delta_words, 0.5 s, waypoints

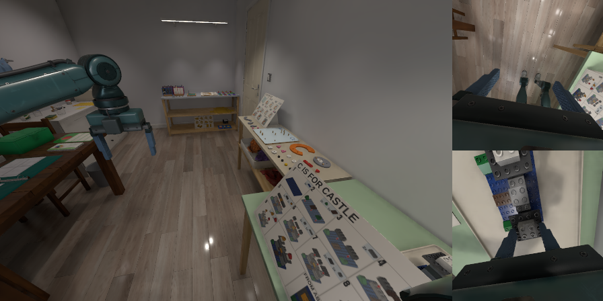R 615 453 65, 1 100 1, 99 -1 14, 46. L -274 225 371, 0 100 0, 98 0 19, 110. Base. Camera 571, 0 51 86, 100 0 0

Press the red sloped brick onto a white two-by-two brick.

R up 19 away 1 tipaway 0 L right 0 B500500500
